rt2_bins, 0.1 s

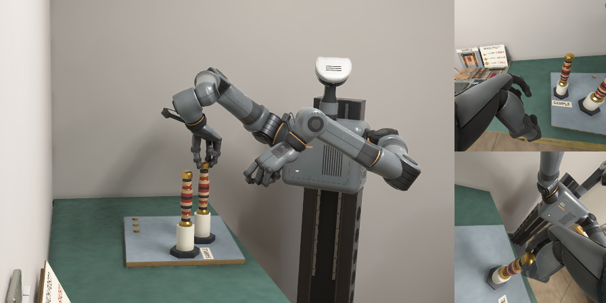R 520 -258 267, 0 -1 -100, -96 28 0, 25, tips 17 26 123, 25 68 124, 6 68 124, -13 40 64. L 635 -23 258, -28 -33 -90, -89 44 11, 25, tips 18 -18 108, 26 -74 109, 6 -44 75, -13 -40 66. Camera 2174 550 648, -90 -40 -18, -41 91 4

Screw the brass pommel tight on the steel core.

0 128 128 128 128 128 88 228 128 129 128 128 128 128 128 128 128 128 128 128 128 128 128 128 128 128 189 128 128 128 128 128 128 128 128 128 128 128 128
